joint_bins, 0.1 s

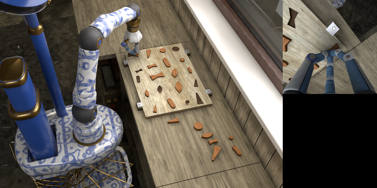R joints -52 15 -6 92 2 73 -60, 361 324 841, 0 1 -100, -26 97 1, 0, tips 0 -6 147, 7 5 147, -6 5 147. Torso joints 274. Base. Camera 90 -921 1943, 16 64 -75, 97 -25 0

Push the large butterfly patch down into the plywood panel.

128 129 128 129 128 127 128 7 128 132 124 123 125 123 133 125 123 128 128 128 128
